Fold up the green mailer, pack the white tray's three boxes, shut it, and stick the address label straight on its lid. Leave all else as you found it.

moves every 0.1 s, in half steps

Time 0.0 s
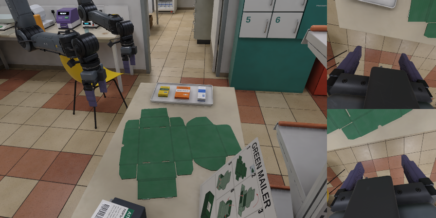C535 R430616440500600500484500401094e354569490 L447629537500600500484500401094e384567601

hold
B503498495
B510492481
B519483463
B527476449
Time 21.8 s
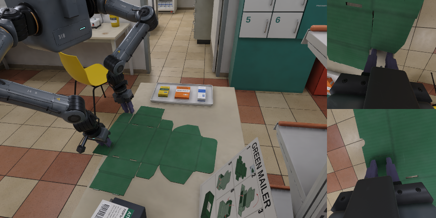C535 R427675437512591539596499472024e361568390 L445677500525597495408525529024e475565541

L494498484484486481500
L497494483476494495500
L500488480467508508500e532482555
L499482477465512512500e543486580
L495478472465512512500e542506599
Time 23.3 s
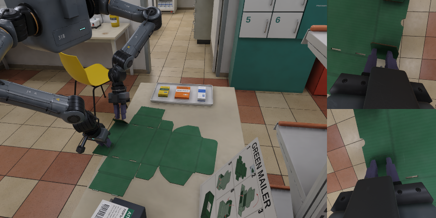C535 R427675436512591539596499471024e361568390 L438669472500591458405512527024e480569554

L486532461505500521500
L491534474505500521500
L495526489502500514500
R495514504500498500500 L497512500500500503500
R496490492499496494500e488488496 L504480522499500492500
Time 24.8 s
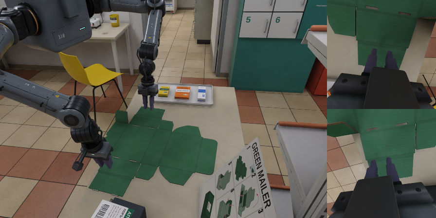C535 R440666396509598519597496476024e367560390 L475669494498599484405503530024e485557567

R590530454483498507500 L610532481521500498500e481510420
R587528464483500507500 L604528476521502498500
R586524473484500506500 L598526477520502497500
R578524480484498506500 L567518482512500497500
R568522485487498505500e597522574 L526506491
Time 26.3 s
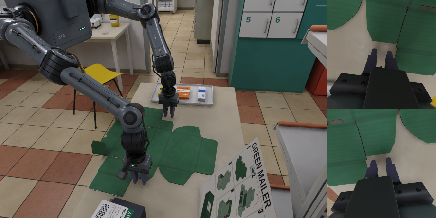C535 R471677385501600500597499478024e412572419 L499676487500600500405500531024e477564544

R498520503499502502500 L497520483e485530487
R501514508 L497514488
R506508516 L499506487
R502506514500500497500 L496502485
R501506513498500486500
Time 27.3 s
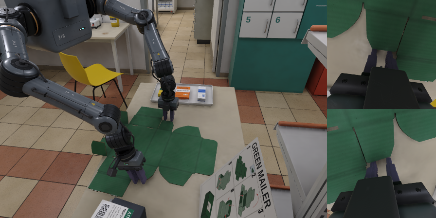C535 R471677386528595490592470473024e389571400 L499679483500600501405500531024e473569540

R507494517517504483500 L495502494
R512488521531490491500
R516484526537486492500
R515482530536486491500
R515482538532486493500
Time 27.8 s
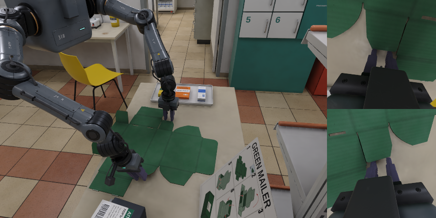C535 R472673388536592516591469472024e384572398 L499679484500600501405500531024e473569540

R516482546528488495500 L493502493
R519482556523490499500
R518484564519492501500 L492502494
R516490573514494505500
R512498580509496509500 L492502494
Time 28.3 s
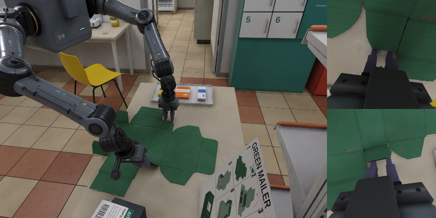C535 R475664398534588532593474473024e387569398 L499679484500600502405500530024e473569540

R513514585504498508500
R513530585
R508546575 L494502495
R514530559
R510526541
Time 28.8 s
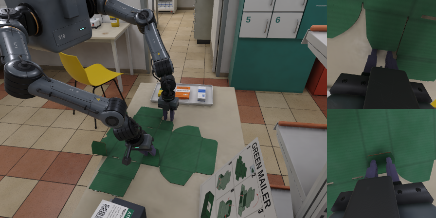C535 R479670417531589533594477474024e391573402 L499679483500600501405500531024e473569540

R506528529
R503522517
R500516507
R498514503
R494518501
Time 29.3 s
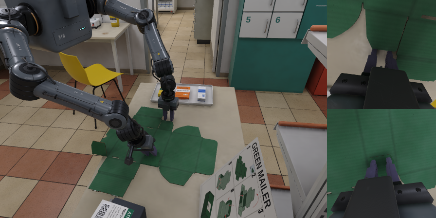C535 R480674420531589533594477473024e392576404 L499679483500600501405500531024e473569540

R494518501
hold
hold
L494502491
L493502485498500499500
L494500484495502487500
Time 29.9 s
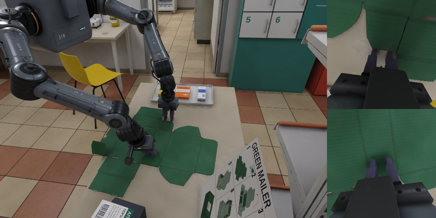C535 R480675420531589534594477473024e393576404 L499679483502600501405502531025e473569540

L494498484490502473500
L494496484486502468500
L494496484486500468500
L492498484484492474500
L492498484483486483500
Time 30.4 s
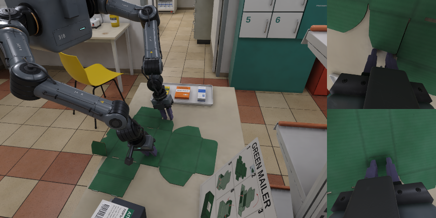C535 R480675420531589533594477474024e393576404 L499677483529595493408530526024e477566546

L494494484475494497500e517492534
L496488482468508507500
R495518506500500500500 L495482479465514512500
L495478477466514513500
L492476470469512512500
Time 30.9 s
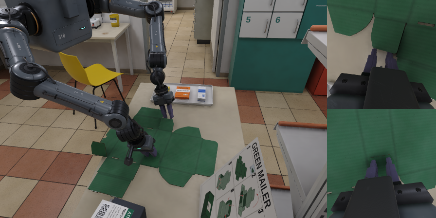C535 R480675419531589532594477473024e392576404 L499673480521592467408530525024e483563561

L489476460475510511500
L485476452480508510500
L480476442483506510500
L470484439492504511500e493500465
L464494440498502513500
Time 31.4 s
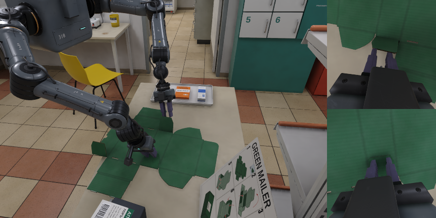C535 R480675418531590532594477473024e392576404 L497664469512588454407526526024e485561565

L464512437
L463528439
L469536443
L483522448
L488528465
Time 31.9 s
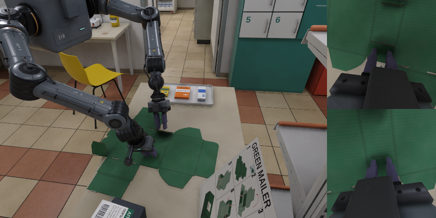C535 R480675418531589532594477473024e392576404 L490670452509589455406523527024e478567549

L489530477
L493526490
R495512514 L496512502
R495490504 L504482522e514476515
R494462484 L512454545
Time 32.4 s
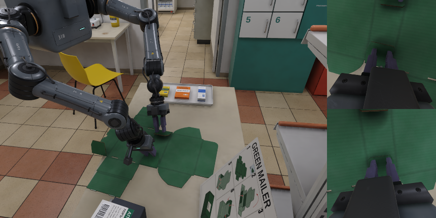C535 R479673419531589533594478474024e392575403 L489671453509589455406523527024e476569546

R493440448e482458477 L523446568
R482436426500500500540 L523452581502500501540
R459436434500500500540 L497474589510500507540
R435440453500500500540 L465496583515500513540
R416452484500500500540 L438522559517498517540e504494518
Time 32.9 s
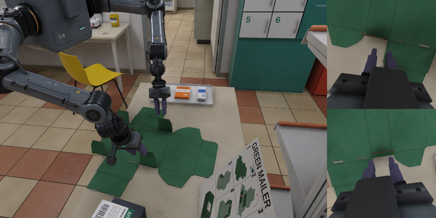C535 R468655404532589532593477473043e381564395 L488663475503592462405515527027e485559564

R406464514498500499540 L423542538520498517540e495510489
R402478538497500498540 L417552529520500517540e491524469
R405484550495502496530 L422550523517500514540
R411490562492502497500 L453530513511498508531
R421492572492502497500
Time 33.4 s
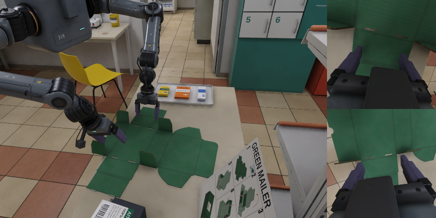C535 R442650417534590527592473473094e352560388 L470673481493597475404500527094e483564560

R439498584494502495500e450490498 L502500501
R456504596494500495500e480498500
R464506602492500497500 L502502501
R470510604492502497500
R473514603492502497500
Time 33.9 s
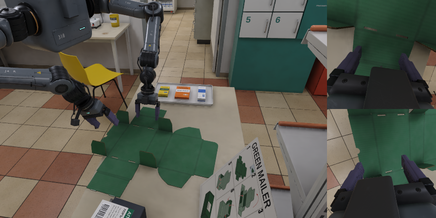C535 R431651444538590519591467474094e347561388 L471673481493597475404500527094e483564559

R478522602494502495500
R491540595492502494500
R504560584491502496500e584556521
R514572577e583560528
R518574564e565560532
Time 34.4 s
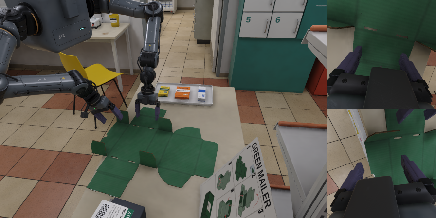C535 R432666468541590513589463475094e367575393 L471674481493597475404500527094e483564559

R510548537
L498500499
hold
hold
R512520501501504498500 L507514497500506500500
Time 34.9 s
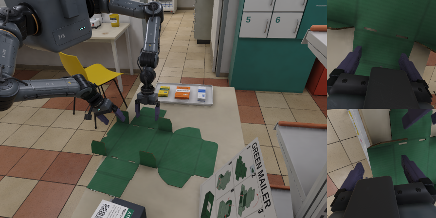C535 R433670470542590513589462474094e371580396 L471674481493597475404500528094e483564559

R522540501501506498500 L512526494500508500500
R526538499 L505526496500506500500
R524522498 L499520502
R518506498 L499520504
R511492498500502500500 L498524506
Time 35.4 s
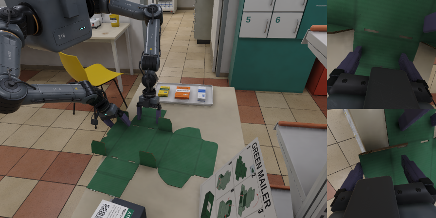C535 R439677470542590512588462472094e374584398 L472677480492597475405500531094e482566558

R508478496502502501500 L497524508
R511470495503502502500
R517466493506502505500
R523462492507502507500e519470494
R533460489509502509500
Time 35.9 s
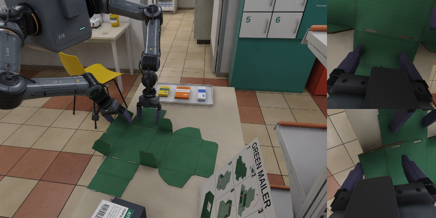C535 R441669469536592517591470470094e377579397 L472677480492596475405500531094e482566558

R539462486509504509500
R549466483508504506500
R556472481505504504500
R557482475502506501500
R554490470500504500500
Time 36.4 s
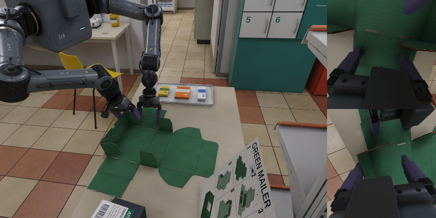C535 R453662464530593522592479466094e383574398 L472677480492596475405500530094e482566558

R534506470495502496500
R518520476491502491500
R505530479492502497500
R502538480493504507500
R500546480493502517500
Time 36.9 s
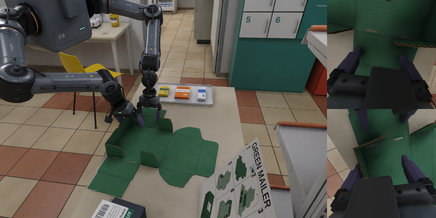C535 R456668459526595518592481465094e385575399 L473677480492596475405500530094e482566558

R494548481497502525500e543506526
R491546486499502526500
R489540487498502523500
R490532493498500513500
R495524494
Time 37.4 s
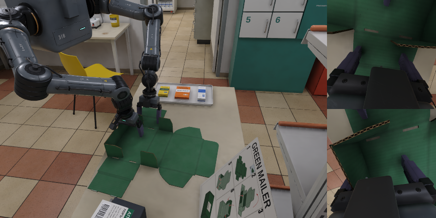C535 R454678457507598518594500465094e394577405 L473677480492596475405500530094e482567558

R495520496 L498514506
R495522496 L501500506
L508484503
L521470498
R494520498 L550470485e501474488
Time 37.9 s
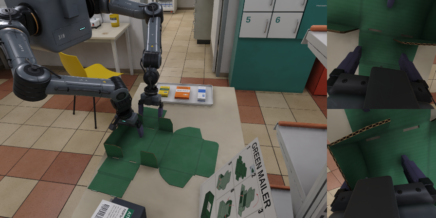C535 R454678457509598517594497465094e394578405 L476673479492597475405500531094e482564559

L577482474503500500500
L591486467512500497500
L582488461522500494500
L549492449522500494500
L513498441519500494500e421514384
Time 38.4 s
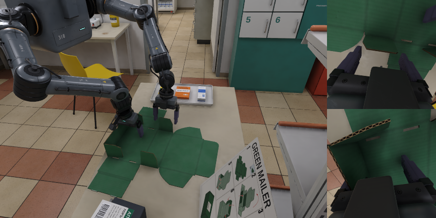C535 R454678457509598517594497465094e394578405 L495670468495599489405499531094e473563538

L496498443516500494500e412520393
L497496463509500494500
hold
L502502504
hold
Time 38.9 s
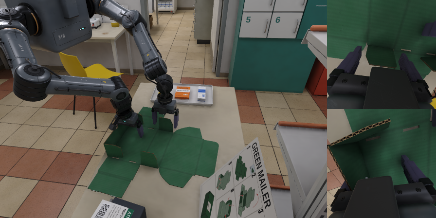C535 R454678457509598517594497465094e394578405 L494670461498600495405500531094e461566524

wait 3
L500502503
hold
L499500502
hold
hold
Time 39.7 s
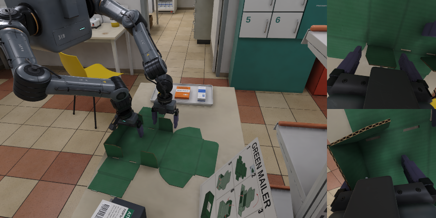C535 R454678457509598517594497465094e394578405 L494670462498600495405500531094e461566524

L489500505500498503500
L473498510501498506500e515498513
L466488510501498508500e518494516
L469478509503498510500
L463474510505500511500
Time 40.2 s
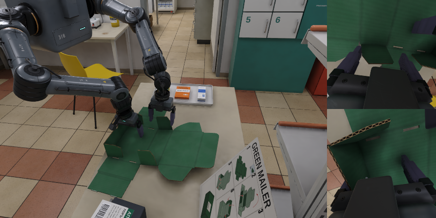C535 R454678457509598517594497465094e394578405 L489666463494600496404495529094e465564528

L457470511503502512500
L451470514503502512500
L444474516505500513500
L438482517505500511500
L434490519503502507482
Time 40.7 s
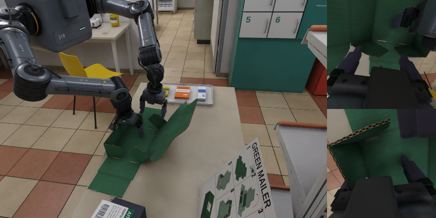C535 R454678457509598517594497465094e394578405 L478657467488599498405489529094e470557533

L433502521500502503500
L439512520500500497500
L452518515497500490500
L470518508494500484500e506496509
L484516501497500488500e498496499
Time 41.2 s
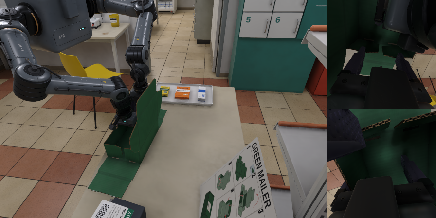C535 R454678457509598517594497465094e394578405 L467660470498600495404499530076e474556539

L492516497e494506491
R493512500 L495518496500500500500e495510494
R490500503 Le497512493
R486472502
R481438499
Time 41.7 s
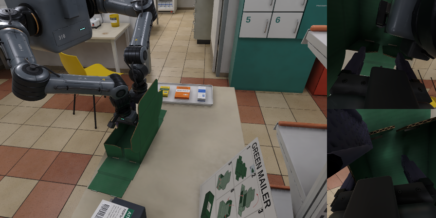C535 R452673457508598517594499465094e393577404 L467660469499600494404500530075e474556538

R487414483500502503500
R495406467500504503500e480446473
R493420441499518504500e469448471
R483444417498536506460e456460468
R474470403497548508460
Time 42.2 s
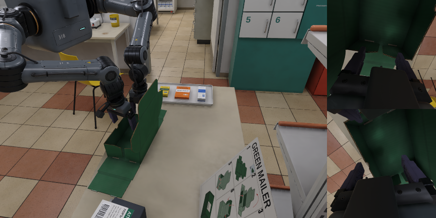C535 R449653441508599515585501447094e385565396 L467660469499600494404500530075e474556538

R473488397497552508460
R470498397497552508500
R469502396494550508460
R470504395494550508460
R473504397497552508460
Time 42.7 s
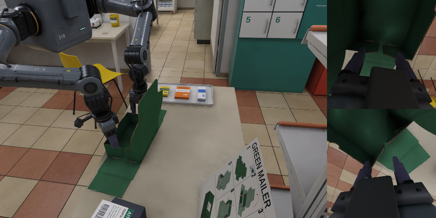C535 R441652412506600508549504413054e370562391 L467660469499600494404500530075e474556538

R475508398497552508460e476492492
R479516399494550508460
R485522401495550506467
R486528403495552506500
R488534407494552508500
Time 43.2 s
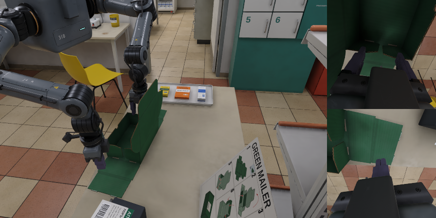C535 R437658385502600502501502400000e367563390 L467660469499600494404500530075e474556538

R491544413494550508500
R495564428496538505500
R500584448499520502500
R500572473
R499534492497500500500
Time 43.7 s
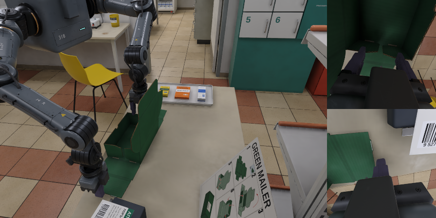C535 R436675370498600501477500403000e377572395 L467660469499600494404500530075e474556538

hold
hold
R499502502
hold
R499504502
R498514506
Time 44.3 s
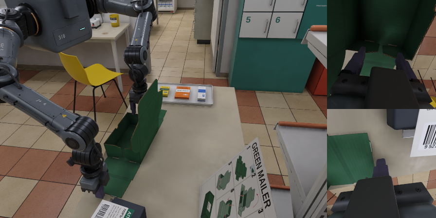C535 R436675370498600500477499403000e377572395 L467660469499600494404500530075e474556538

R499524509503500500500
R500522510
R500514510
R500506510e504496501
R500504510
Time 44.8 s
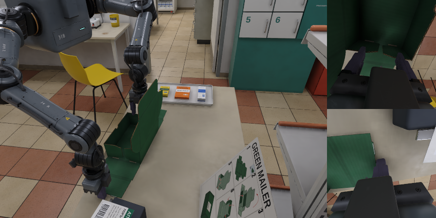C535 R437679372499600501477500403000e378574396 L467660469499600494404500530075e474556538

R501504513
R499504512500500497500
R500502510496500485500
R499498509494498471500
R499496509494498464500
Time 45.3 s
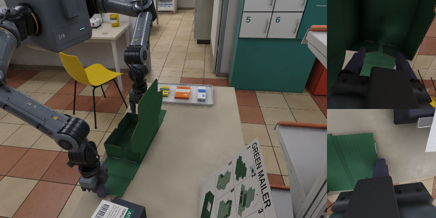C535 R437678373513599496477499403000e368573392 L466660469499600494405500530076e474556538

R500494510497502466500
R503488510508512479500
R503486510521520488500
R506482509530516489500
R503480510533508489500
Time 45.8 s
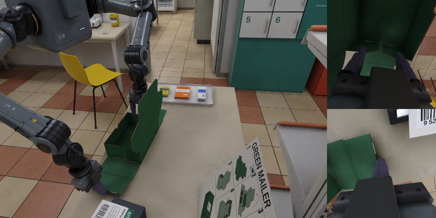C535 R438674374530595507466517407000e356572390 L466660469498600494404500530075e474556538

R503476512534502487500
R502472514537500487500
R504466518537500487500
R505462521534500487500
R505458523534498487500
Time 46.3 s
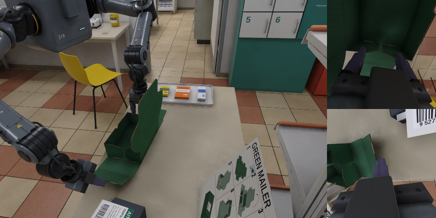C535 R439665377541584536470550418000e354571390 L466660469498600494404500530075e474556538

R507456527535496488540
R508454533533496489540
R511454540529496491540
R508458550518494496540e491484496
R511464560507494500540e482484494
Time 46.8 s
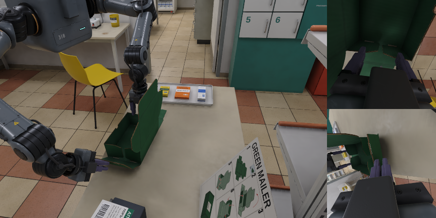C535 R442652388544570556478569431015e355570390 L466660469498600494404500530075e474556538

R512484563499496502540
R513502561496498502538
R514514557496500502500
R513522554496500502500
R514520552494500501500
